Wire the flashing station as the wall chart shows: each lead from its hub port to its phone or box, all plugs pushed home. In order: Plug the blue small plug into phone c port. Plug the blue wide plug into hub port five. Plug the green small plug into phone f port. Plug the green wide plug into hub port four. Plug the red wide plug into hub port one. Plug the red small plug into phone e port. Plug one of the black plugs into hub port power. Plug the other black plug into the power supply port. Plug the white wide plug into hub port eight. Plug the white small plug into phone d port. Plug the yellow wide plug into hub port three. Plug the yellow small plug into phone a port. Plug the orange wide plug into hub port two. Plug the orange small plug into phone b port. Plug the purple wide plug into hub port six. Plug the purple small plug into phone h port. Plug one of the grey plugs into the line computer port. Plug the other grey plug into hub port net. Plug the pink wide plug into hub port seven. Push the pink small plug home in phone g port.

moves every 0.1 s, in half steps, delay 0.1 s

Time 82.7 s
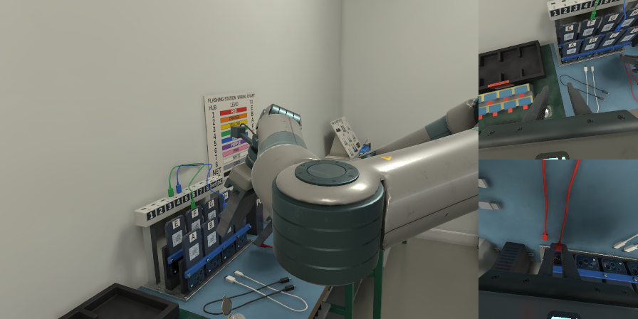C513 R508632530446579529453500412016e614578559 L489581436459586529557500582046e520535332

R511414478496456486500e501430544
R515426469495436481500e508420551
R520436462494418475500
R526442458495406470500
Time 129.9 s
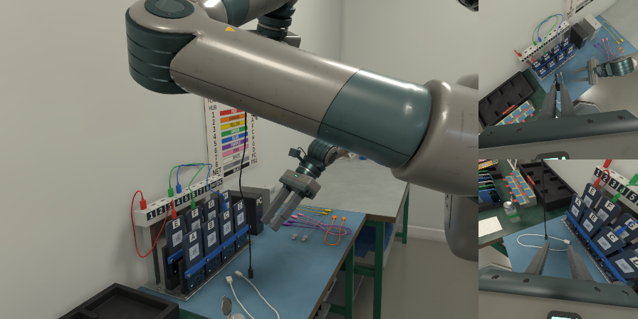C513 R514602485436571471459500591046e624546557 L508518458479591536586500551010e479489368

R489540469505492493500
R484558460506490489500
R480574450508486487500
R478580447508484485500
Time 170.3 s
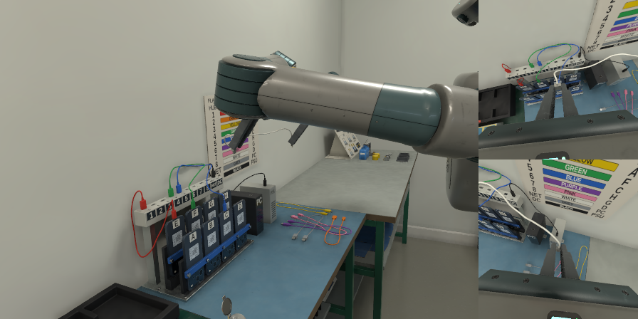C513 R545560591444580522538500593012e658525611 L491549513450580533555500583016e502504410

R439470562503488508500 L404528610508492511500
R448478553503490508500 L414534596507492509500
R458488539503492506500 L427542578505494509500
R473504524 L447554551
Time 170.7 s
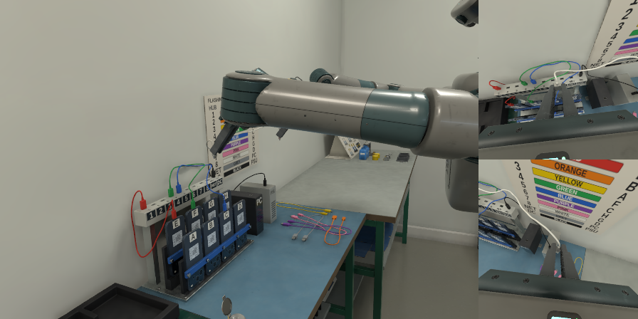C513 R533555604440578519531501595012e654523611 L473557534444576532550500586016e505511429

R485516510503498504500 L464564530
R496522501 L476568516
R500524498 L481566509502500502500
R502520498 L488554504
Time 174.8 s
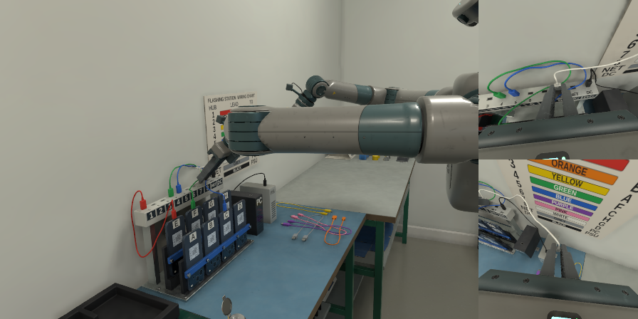C513 R531560606438576519530500595012e653526611 L462581543438570535549500587016e505527434

hold
hold
hold
L501512496
L501506496
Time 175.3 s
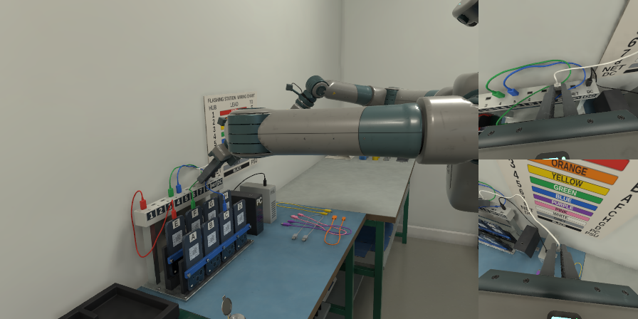C513 R531560606438576519530500595012e653527611 L462582543437569536549500587016e505527433

L501502496
L501498496
L503496495
L503494495
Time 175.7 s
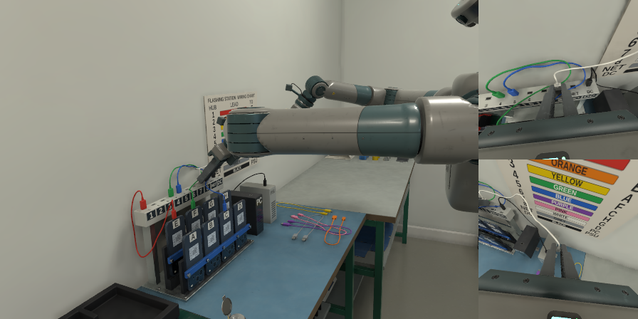C513 R530561606438576519530500595012e654527611 L462581543438570535549500587016e505527434

hold
hold
hold
L501496496500500500511
hold
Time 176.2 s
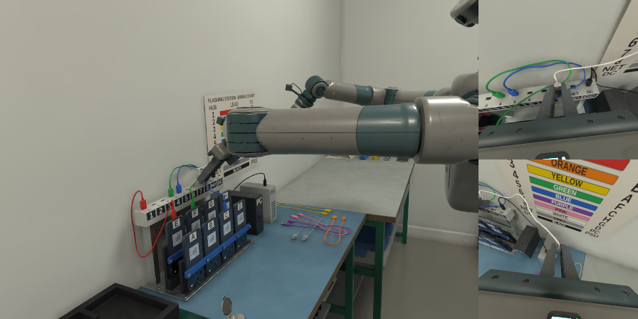C513 R530561606438576519530500595012e654526611 L462581543438570535549500587017e505527434

hold
L503494495
L509488493
L518474487
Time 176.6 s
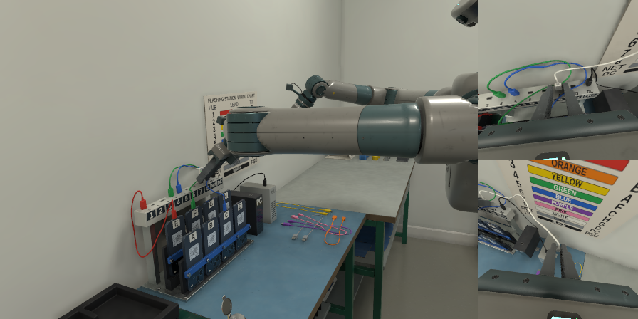C513 R530560606438576519530500595012e654526611 L463581542438570535549500587027e505526433

L527458482
R501496494 L533438477
R498498490 L536428472500500498500
R490502473500502498500 L536428458497500494500
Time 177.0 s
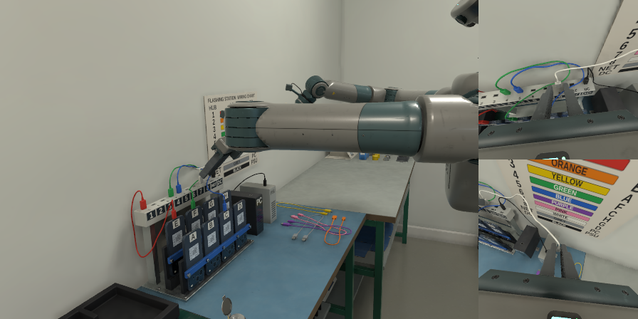C513 R530561606438576519530500595012e654526611 L466575540438570535549500587027e504523431

R478508449 L533434438494500489500
R462514415499504494500 L536452407489500483500
R450518388499506494500 L540470380486500478500
R441520371497508492500 L545486363486500474500
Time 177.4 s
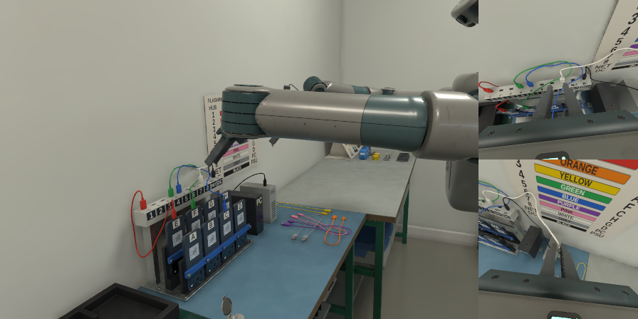C513 R527562599440577519531500595012e648527610 L472564531442574533549500587027e503515423

R441520366497510492500 L548492355484500472500
R438522364497510492500 L550494353483500470500
R440524364497508494500 L552494352481500471500
R438524364497508494500 L552496352483500470500
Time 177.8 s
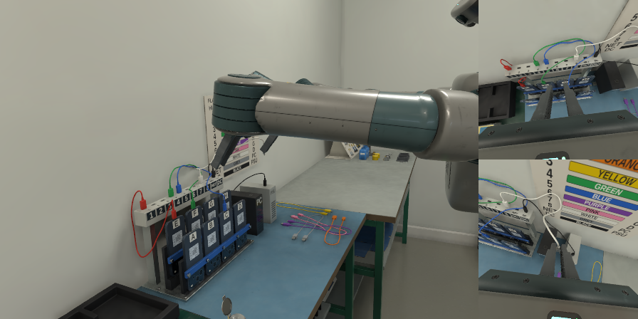C513 R517566576445580521536500593012e627527604 L480562507454585527550500587027e501511405

R438522362497508494500 L552496352483498470500
R438522362497508492500 L552494352483498470500
R441524366497508494500 L552494352481500469500
R447530383497506494500 L551494358481500471500
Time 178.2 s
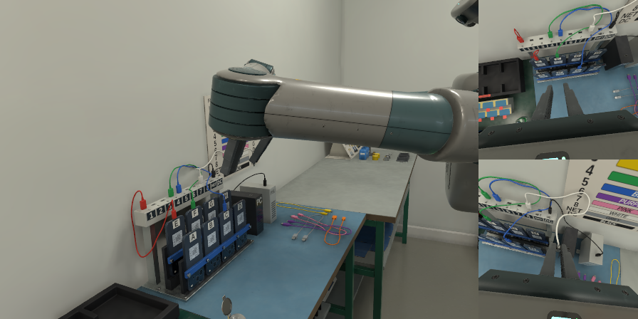C513 R506571553449583522541500591012e604527592 L489561482469593518549499587027e502509386

R457538404497506496500 L547492371484500472500
R468552438 L539494399486500478500
R479564469 L529494429490500485500
R489570492500500500500 L518496463493500491500
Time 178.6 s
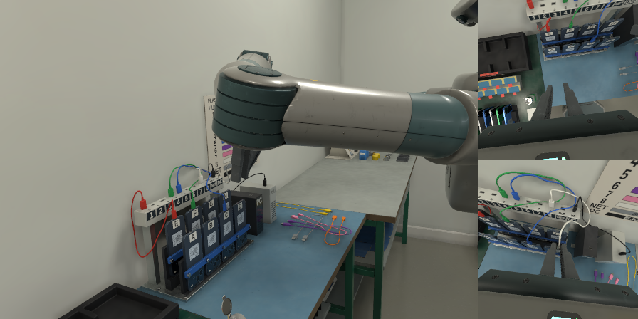C513 R496579534453585523545500589012e588531578 L497560458485598509549499587027e506510368

R494568501 L510498486
R496554503
R496536503
R500518502 L502498498
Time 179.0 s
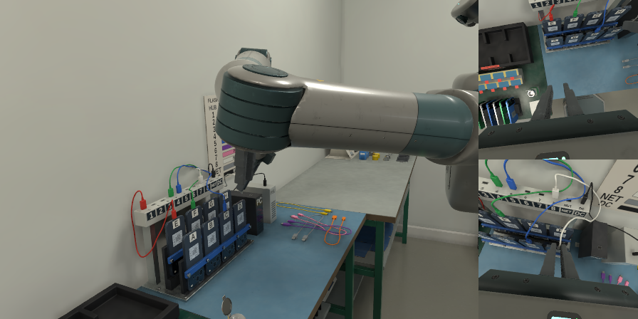C513 R495589534453585523545500590012e588536577 L499560455488599507549500587027e506510367

hold
hold
hold
R502498500
hold
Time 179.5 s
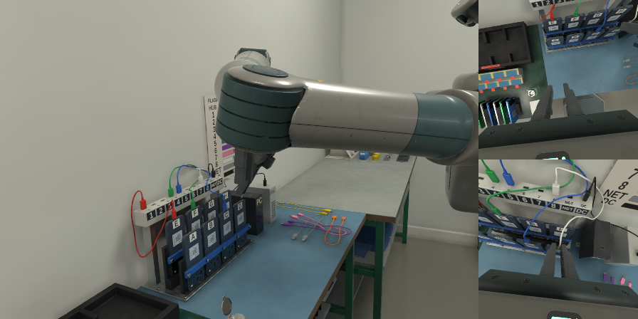C513 R494592534453585523544500590012e588538577 L498560454488599507549500587027e506510366

R502498502 L505498503
R505498503
L505496503
L505496503
hold
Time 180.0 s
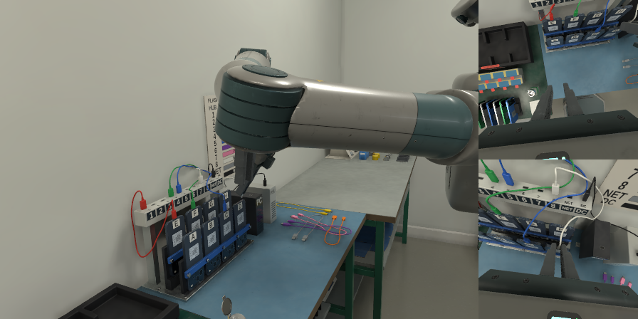C513 R495592534453585523544500590012e588538577 L499560455488599507549500587027e506510367

hold
hold
R498504502
R497510505
R493516507
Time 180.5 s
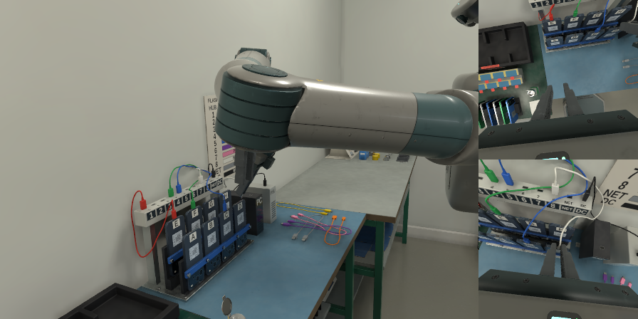C513 R494592534453585523545500590012e588538577 L499560455488599507549500587027e506510367

R491516507
R491514507
R493510505
R497506505
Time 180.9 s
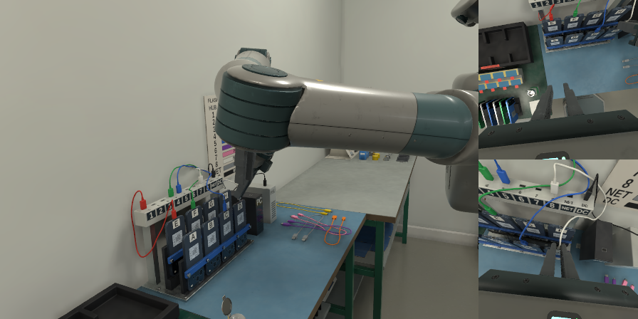C513 R492596536453585523545500590012e588540576 L499560455488599507549500587027e506510367

R498504502
R500506502498502500500
R500508502
R500512502500500502500
